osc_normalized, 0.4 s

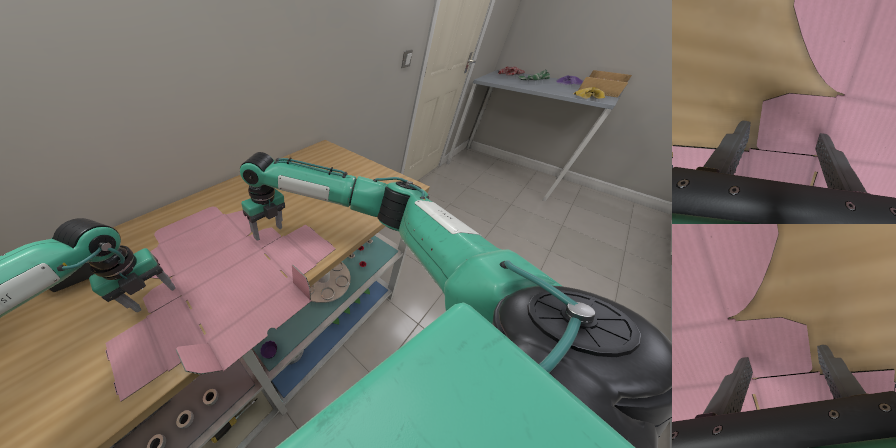R 701 -178 29, 0 7 -100, 17 -98 -7, 70. L 645 143 24, 1 -7 -100, 17 -98 7, 70. Base. Head -34 43. Camera 126 -46 567, 61 -41 -68, -56 -83 0

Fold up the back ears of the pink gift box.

[-0.007, 0.008, -0.064, 0.000, 0.000, 0.000, -0.26, -0.001, -0.005, -0.065, 0.000, 0.000, 0.000, -0.27, 0.000, 0.000, 0.000, 0.000, 0.000]
